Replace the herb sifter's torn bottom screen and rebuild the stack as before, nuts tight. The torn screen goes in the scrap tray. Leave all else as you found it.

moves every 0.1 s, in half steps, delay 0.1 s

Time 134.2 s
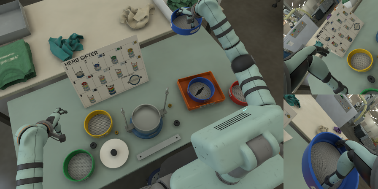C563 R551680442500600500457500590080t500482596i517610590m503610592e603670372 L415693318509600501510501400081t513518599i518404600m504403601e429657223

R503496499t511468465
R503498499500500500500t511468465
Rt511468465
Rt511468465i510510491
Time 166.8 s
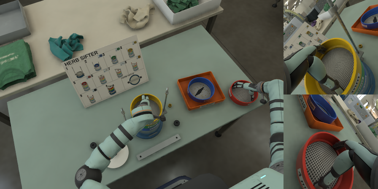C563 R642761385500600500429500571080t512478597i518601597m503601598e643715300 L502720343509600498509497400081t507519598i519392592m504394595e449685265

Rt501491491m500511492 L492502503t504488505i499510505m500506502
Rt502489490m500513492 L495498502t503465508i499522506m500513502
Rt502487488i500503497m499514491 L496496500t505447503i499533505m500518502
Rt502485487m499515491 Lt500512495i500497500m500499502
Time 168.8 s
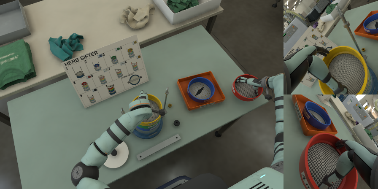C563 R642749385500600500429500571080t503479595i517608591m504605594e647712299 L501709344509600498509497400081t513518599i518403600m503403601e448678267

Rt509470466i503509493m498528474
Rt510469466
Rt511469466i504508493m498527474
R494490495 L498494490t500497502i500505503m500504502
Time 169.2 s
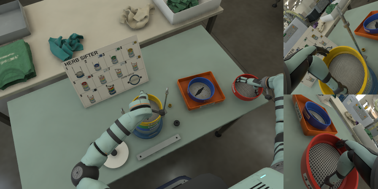C563 R642749385500600500429500571080t500481595i516609590m503607593e647712299 L501709344509600498509497400081t513518599i518403600m503403601e448678267

R480478486t511468466i505508493e496508494 L490488469t500492505i500510505m500509504
R461462475500500500500t511468466e499512484 L480482444501500503500t500489505i500514505m500512504
R443446462498500499500t511468466i505508493m499527474e506510478 L472478418t500490504i500514503m500511503
R429438454t511468466i505508493 L463482403501500503500t500489502i500510501m500510501
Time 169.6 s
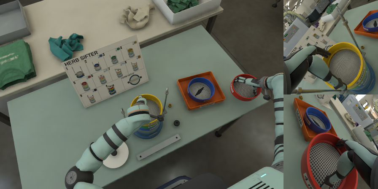C563 R636744381500600500429500571080t500481596i517610589m503608593e647714296 L498707336508600499509498400081t513511603i518414605m503412605e444677263

R423436453497500501500t511468466 L452500405i500509500m500512500
R424436454i505508494 L443524414498500504500i500512500m500512500
R424438454497498501500t511468466m498526474e512490499 L439548432t500495500i500512500m500512500
R424438454495498502500e512486508 L436566448498500504500t500490500i500505500m500505500
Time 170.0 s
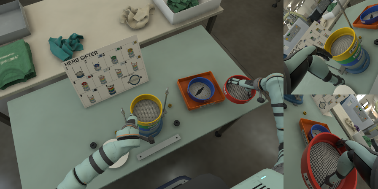C563 R617729370501600499430502571080t500482596i517610589m504609593e651714291 L485711315506600500509499400060t513501605i518430605m503427605e429677242

R424436456t511468465i505508494e513480515 L435576459498500504500t500488500i500504500m500505500
R424436456497500501500t511468466e512472521 L436580466498500504500t500497500m500501500
R422436455497500501500m497525475e511466529 L437582470500500504500t500485499i499513498m500508499
R422438455t511468466e506462538 L439584474502500505500t500499500i500501500m500502500
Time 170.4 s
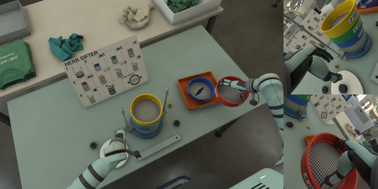C563 R603717362501600497430503571080t500482596i518610590m504609593e653710294 L473727308503600499509499400048t513492605i518433605m503431605e426683229

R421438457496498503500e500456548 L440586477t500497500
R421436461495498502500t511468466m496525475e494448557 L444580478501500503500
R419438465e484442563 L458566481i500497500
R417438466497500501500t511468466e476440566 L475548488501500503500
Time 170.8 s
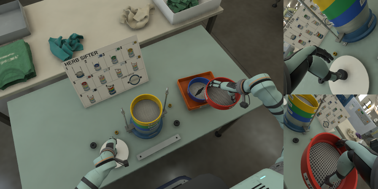C563 R585705353501600495429505571080t500482596i517610590m504609593e654700304 L460745304501600500509500400042t513488605i518434605m503433605e426689217

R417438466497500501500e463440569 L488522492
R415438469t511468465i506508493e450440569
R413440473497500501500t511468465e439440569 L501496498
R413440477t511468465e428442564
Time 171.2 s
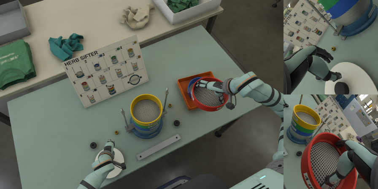C563 R567692346502600493430506571080t500482596i518610590m504609593e646687319 L458750303500600500509500400042t513488605i518433605m503433605e427691214

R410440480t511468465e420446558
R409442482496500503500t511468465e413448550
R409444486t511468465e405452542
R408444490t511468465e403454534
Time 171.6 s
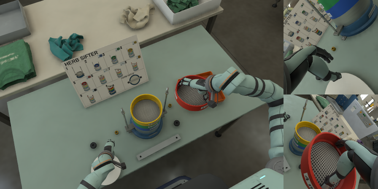C563 R544679342502600491430508571080t500481596i518610590m504609593e624671334 L458750303500600500509500400042t513488605i518433605m503433605e427691214

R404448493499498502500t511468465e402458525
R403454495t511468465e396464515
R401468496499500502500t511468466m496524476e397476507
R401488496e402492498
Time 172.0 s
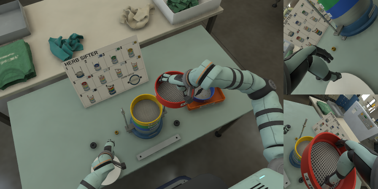C563 R525671341502599490429509570080t500481596i518610590m504609593e607664337 L458750303500600500509500400042t513488605i518433605m503433605e427691214

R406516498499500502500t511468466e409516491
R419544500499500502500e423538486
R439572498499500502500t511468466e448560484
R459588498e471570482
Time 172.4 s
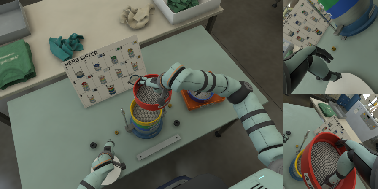C563 R505678341503599488429511570080t500482596i518610590m503609593e588665336 L458750303500600500509500400042t513488605i518433605m503433605e427691214

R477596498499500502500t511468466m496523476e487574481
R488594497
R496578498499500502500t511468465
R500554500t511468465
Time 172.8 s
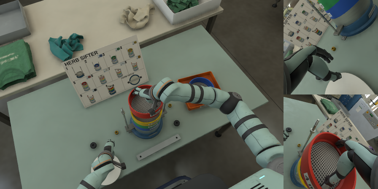C563 R500699341502599486429511570080t500481596i518610590m503608592e584680332 L458750303500600500509500400042t513488605i518433605m503433605e427691214

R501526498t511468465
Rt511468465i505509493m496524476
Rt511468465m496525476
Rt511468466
